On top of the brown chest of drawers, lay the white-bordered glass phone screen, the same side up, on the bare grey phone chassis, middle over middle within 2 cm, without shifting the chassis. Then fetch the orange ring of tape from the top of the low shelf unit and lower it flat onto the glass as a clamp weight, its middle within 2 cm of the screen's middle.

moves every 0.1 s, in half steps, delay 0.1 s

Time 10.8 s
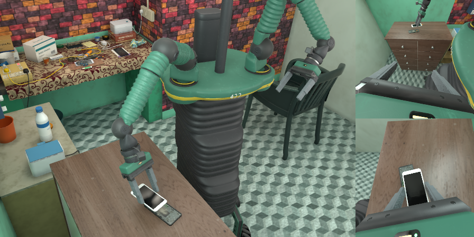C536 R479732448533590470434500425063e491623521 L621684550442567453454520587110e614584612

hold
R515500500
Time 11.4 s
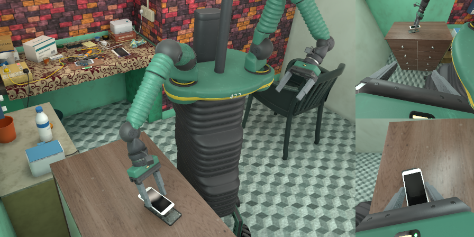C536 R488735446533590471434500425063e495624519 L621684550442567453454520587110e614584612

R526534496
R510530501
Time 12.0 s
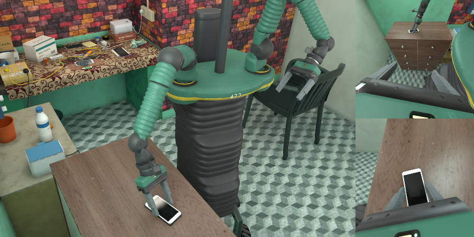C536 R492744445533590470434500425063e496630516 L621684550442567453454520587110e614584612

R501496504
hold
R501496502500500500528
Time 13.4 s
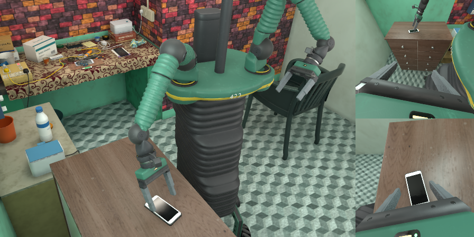C536 R493735447531590469430500429091e498623519 L621684549442567454454520587110e614584612

R519458561505534503500
R523468570505536503500
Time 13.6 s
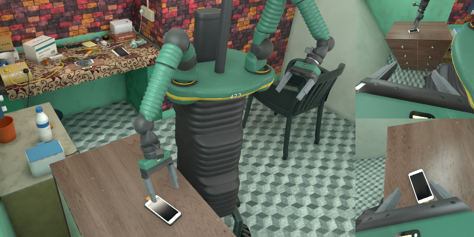C536 R495729454525591466420500440091e503612526 L621684550442567454454520587110e614584612

R524478575505536503500
R524486575507536504500
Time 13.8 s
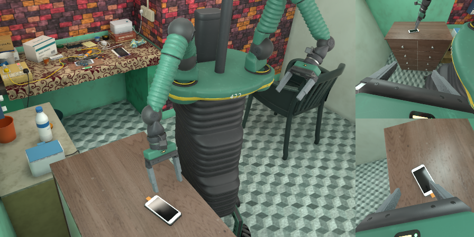C536 R497727460521591465414500449091e505608529 L621684550442567454454520587110e614584612

R521490568506530502500
R518490558504520501500
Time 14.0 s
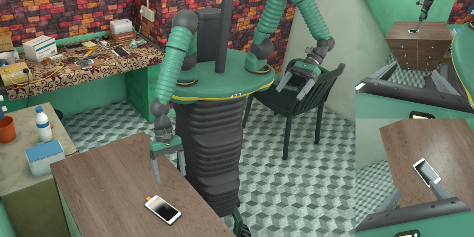C536 R499726467515592464408500460091e508603534 L621684550442567454454520587110e614584612

R512494540504510501500
R505498520502504501500
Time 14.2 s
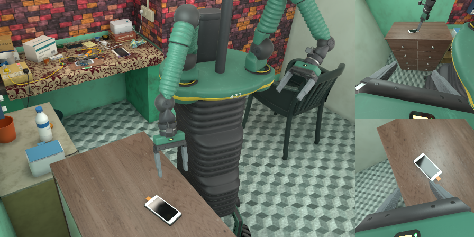C536 R501725473513592464406500466091e510599539 L622684550442567453454520587110e614584612

hold
hold
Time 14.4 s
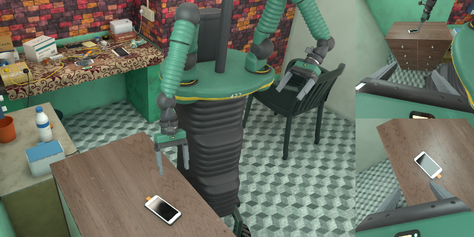C536 R501725474512592464406500467091e510598540 L622684550442567453454520587110e614584612

hold
hold
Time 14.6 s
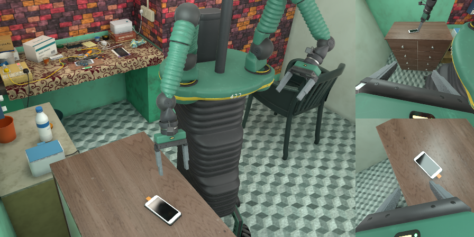C536 R501726474512593464406500467091e510598540 L621684550442567453454520587110e614584612

hold
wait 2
B497500500
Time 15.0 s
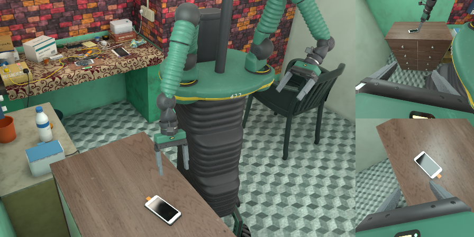C536 R501726474512593464406500467091e510598540 L621684550442567453454520587110e614584612

B488498498
B476496495
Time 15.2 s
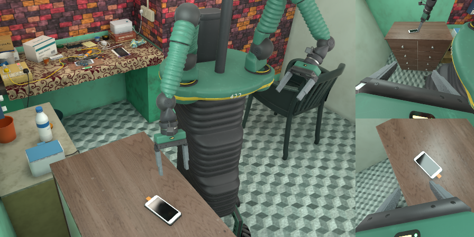C536 R501726474512593465406500467091e510598540 L621684550442567454454520587110e614584613

B465494493
B455493491
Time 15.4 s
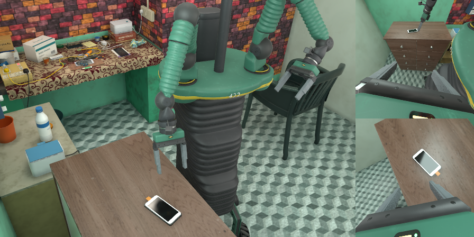C536 R499726478512593465405500467091e507598545 L619685553441567454455520587110e611584617

B446492490
B441491489
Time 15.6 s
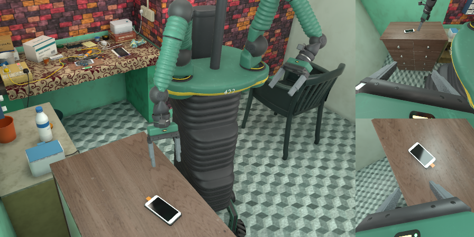C536 R489726491511593464405500469091e498598560 L612684564440567455456520588110e603584630

B438490488
B439491488
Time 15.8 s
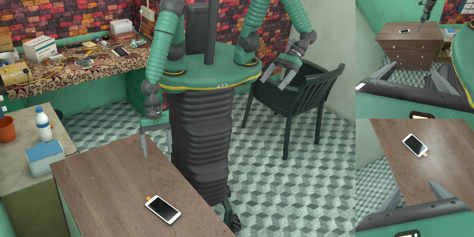C536 R483725501511593464405500470091e494598567 L606684573440567456457520588110e600584635

B442492489
B448492490
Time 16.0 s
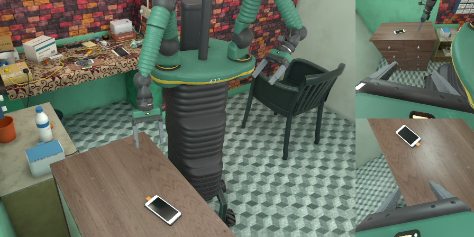C536 R474725514511593464404500472091e487598580 L598684584439567457459521589110e594584647

B456493491
B466495493
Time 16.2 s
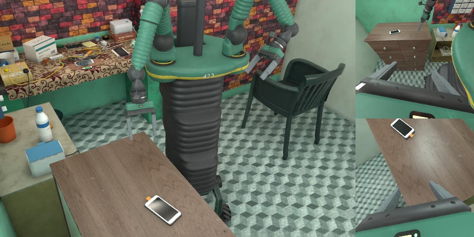C536 R466725527510592463404500474091e481598591 L592684594439567458461521590110e589584656

B478497496
B490498498
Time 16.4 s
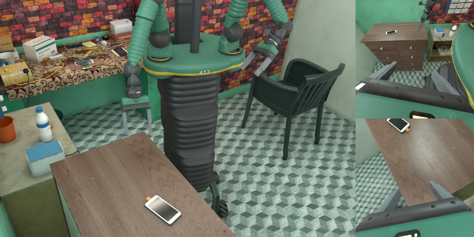C536 R461725535510592463403500475091e476599599 L587684601438567458462521590110e586584663

B497495494
B497489484
